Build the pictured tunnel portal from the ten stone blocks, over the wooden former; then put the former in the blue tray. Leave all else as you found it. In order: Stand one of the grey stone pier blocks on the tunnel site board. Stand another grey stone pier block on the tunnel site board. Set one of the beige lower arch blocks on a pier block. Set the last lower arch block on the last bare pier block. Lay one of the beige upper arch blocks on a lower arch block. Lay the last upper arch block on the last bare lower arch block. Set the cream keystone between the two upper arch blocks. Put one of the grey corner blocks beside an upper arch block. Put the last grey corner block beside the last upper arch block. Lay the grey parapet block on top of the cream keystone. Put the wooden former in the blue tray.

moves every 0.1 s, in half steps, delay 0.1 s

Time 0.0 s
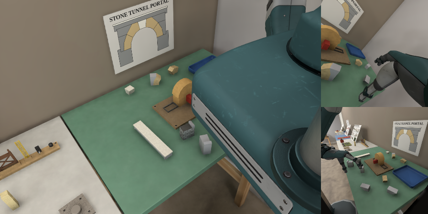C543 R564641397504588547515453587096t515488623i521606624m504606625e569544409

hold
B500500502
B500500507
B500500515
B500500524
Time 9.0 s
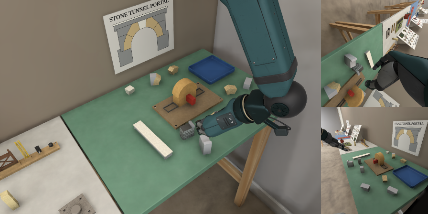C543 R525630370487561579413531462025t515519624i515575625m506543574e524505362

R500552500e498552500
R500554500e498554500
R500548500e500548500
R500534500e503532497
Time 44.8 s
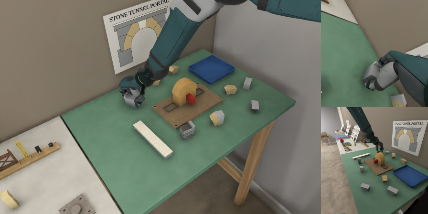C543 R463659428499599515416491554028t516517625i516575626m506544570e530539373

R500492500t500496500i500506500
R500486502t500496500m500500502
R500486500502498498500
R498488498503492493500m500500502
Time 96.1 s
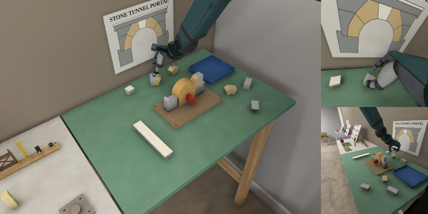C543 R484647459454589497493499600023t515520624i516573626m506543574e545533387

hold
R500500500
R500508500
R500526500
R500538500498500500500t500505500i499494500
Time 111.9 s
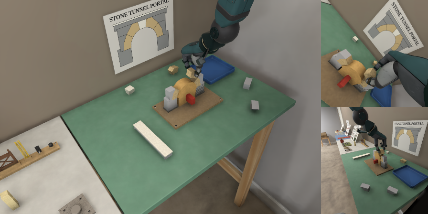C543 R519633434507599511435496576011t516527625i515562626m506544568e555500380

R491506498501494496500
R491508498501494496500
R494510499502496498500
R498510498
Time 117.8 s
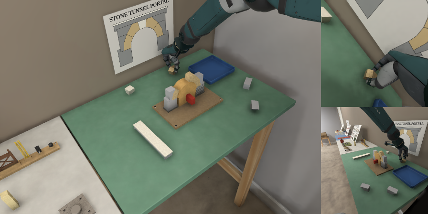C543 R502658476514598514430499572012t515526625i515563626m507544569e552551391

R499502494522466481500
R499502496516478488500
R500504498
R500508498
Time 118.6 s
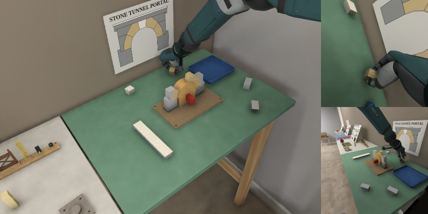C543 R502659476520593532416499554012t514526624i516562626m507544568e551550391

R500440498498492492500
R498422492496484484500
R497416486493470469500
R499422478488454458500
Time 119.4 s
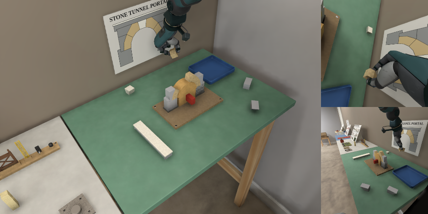C543 R503633468540583539409540507012t515526624i516562626m507544568e548528388

R504470452479434462500
R503474450478434466500
R505480448475434469500
R505484448473432471500
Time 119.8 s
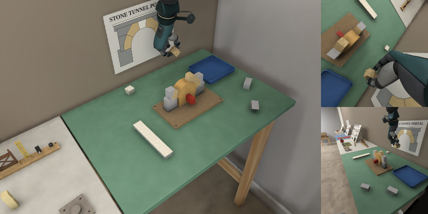C543 R503627458540579547430560461012t515526624i516562626m507544568e546525385

R505488448472432474500
R507490447468432476500
R509492447467432479500
R506492445464432484500
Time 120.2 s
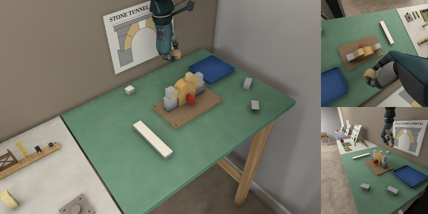C543 R504625447530582548470556423012t515526624i516562626m507544568e543526384

R506494443462434486500t502505499i500497499
R507496441459434489500
R507502439457436491500
R506510437456440494500
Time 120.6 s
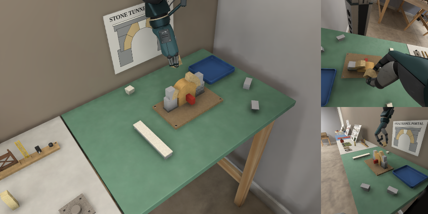C543 R505624435517592536517533407012t516527624i515563626m507544568e540528382

R506524443460448497500
R504534456467458499500
R503538475477476499500
R502534489489490498500t499504499i501496499
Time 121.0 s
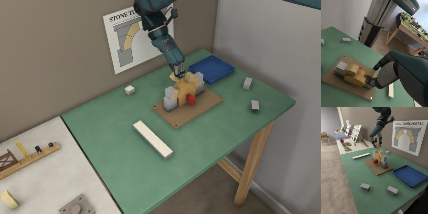C543 R505629424509598515549508413011t516527624i515563626m507544568e537534380

R502520498
hold
R500500500500500500500
hold
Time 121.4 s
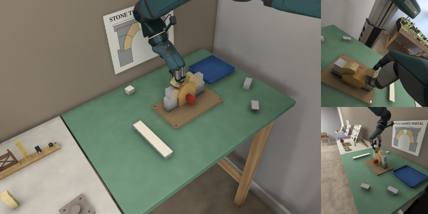C543 R506633423510599512551506414011t515527624i516563626m507544568e536540380

hold
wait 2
R502502502
R505506503
R505508503500500502500
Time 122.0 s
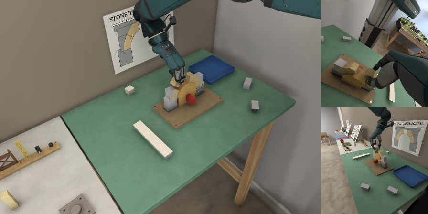C543 R506633423510599512551506414011t515527624i516563626m507544568e537541380

R503510503
R502510502
R500510500
R500508500
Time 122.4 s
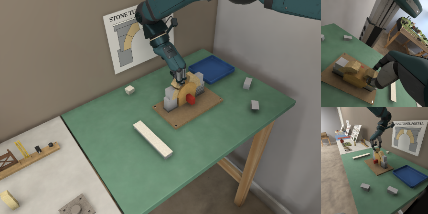C543 R506635424509599512551506414011t515527624i516563626m507544568e537542381

R500508500
hold
hold
hold
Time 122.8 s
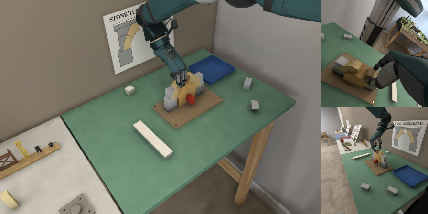C543 R506637424509599512551506414011t515527624i516563626m507544568e537543381

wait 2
Rt500502500i500498500
Rt500501500i500499500
Rt500498500i500502500
Rt500496500i500504500
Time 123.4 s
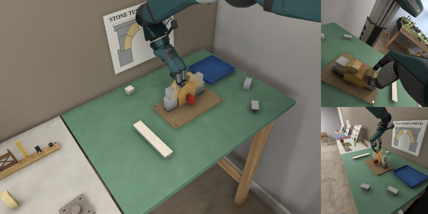C543 R506637424509599512551506414012t515527624i516563626m507544568e537543381

Rt500492500i500510500m500500502
Rt500494500m500499503
Rt500498500i500505499m500499504
Rm500500504
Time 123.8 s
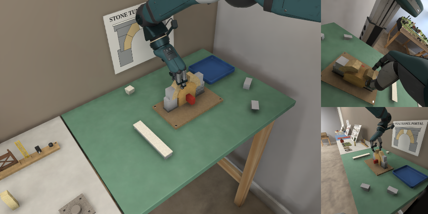C543 R506637424509599512551506414023t515520624i516572626m507543571e537543381

hold
hold
hold
hold
R502486500t500499500i499501500
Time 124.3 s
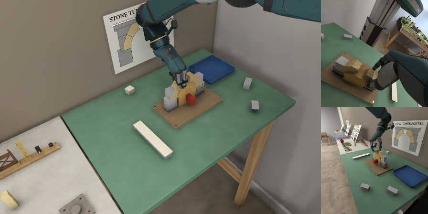C543 R506637424509599512551506414022t515521624i516572625m507544574e537543381

R500468500502504500500
R494442501514516497500
R486424503526530496500
R471424507538546496500
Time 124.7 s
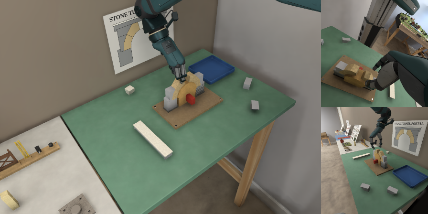C543 R506628424511598518544511411023t515520624i515573625m507544574e537536381

R458440512542556497500
R445468519543562501500
R440490526542566505500
R440508526541570507500
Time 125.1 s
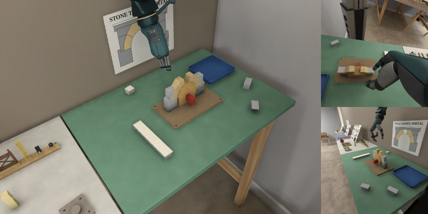C543 R496617428525588540506539408023t515520624i515573625m507544574e536523377

R444516525537572510500
R446522524534574515500
R450524526531574518500
R452526525525574521500
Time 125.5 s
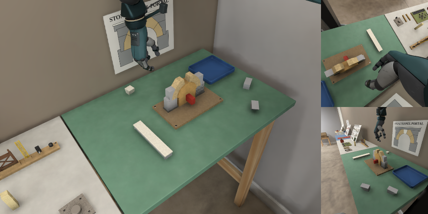C543 R485620433541580543458559431023t515520624i515573625m507544574e533528375

R454528525522574524500
R454528525521574528500
R456530524517572531500
R460532523514572534500
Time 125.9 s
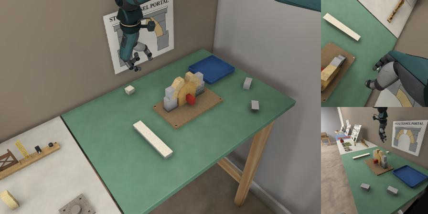C543 R476626438547582531421555474023t515520624i515573625m507544574e532533376

R460534523510572537500
R460538523507572539500
R462542523505570542500
R464548522502570545500
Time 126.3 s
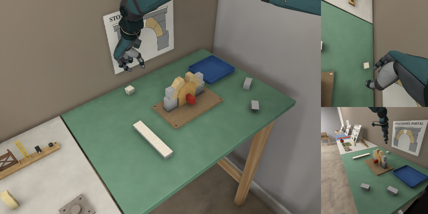C543 R467633442537592514408533523023t515520624i515573625m507544574e533536376

R468556520498566546500
R475566516498560544500
R484572512497550542500
R494562508498532529500
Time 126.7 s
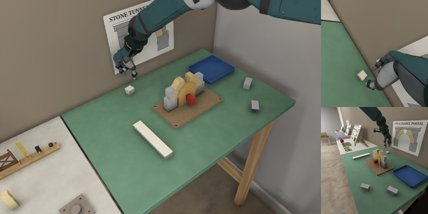C543 R460645445510600501422507563023t515520624i515573625m507544574e533543377

R498546502499516515500
R500524502
R500510500
hold
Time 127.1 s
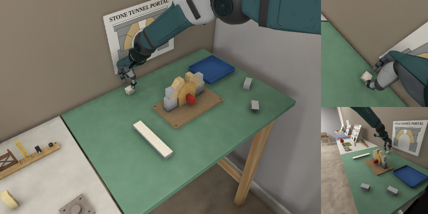C543 R459653446500600499430500571023t515520624i515573625m507544574e534550377

hold
hold
R500516500
R502530500t500505500i500496500
R502536500
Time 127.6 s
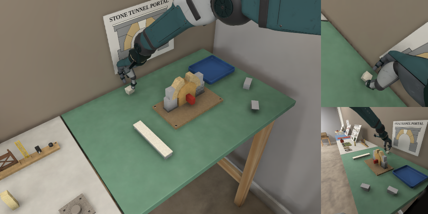C543 R459654446500600499429500571023t515520624i515573625m507544574e534552377

R500530500t500505500i500496500
R500518500t500504500i500496500
Rt500504500i500496500
R500500500t500504500i500496500
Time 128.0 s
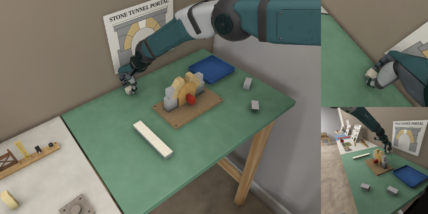C543 R459660446500600499429500571016t515525624i515569625m507544574e535559376

Rt500504500i500496500
Rt500504500i500496500
Rt500502499i501498499
Rt500502499i501498499m500500498
R500500500497506503500t500504499i501496499m500500497
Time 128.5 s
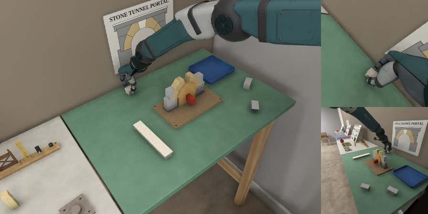C543 R459660446500600500429500571011t515529625i515566626m507544574e535559376

R498502502494514508500
R501502504489526515500m500500497
R505502503484538522500
R507502503482544529500
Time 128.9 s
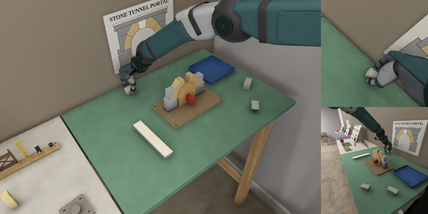C543 R459661446494600495437500577011t515529624i516565625m507544571e535560377

R508504500483546533500
R508504500485544534500
R508504500486542536500
R508504500490538537500
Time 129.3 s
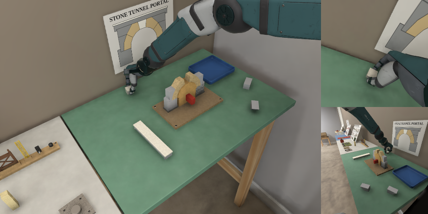C543 R459661446469594489465499594010t515529624i516565625m507544570e535555378

R508504500492534537500
R506504499494524530500
R504504499498514519500i500497500
R502502500500506510500t500501500i500499500
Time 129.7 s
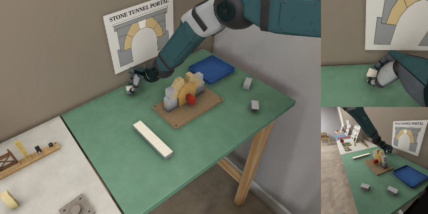C543 R460661446444583493488500599010t515529624i516565625m507544569e536554379

Rt500499500i500501500
Rt500496500i500503500
Rt500495500i500505500
Rt500491500i500508500m500500502
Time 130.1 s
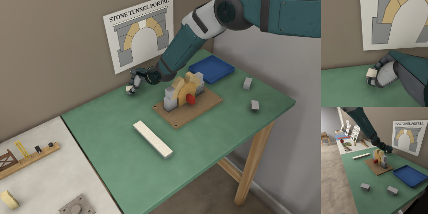C543 R460661446440580495491499600012t515528624i516567625m507544569e536554379

Rt500493500i499506500
Rt500496500m500500504
Ri500501500
hold
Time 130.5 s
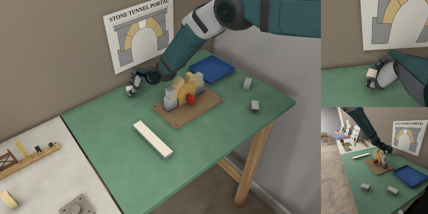C543 R460661446440580495491499600024t515520624i515574626m507544572e536554379

Rm499500501
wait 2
R500488500
R500476500
R500474498506492492500
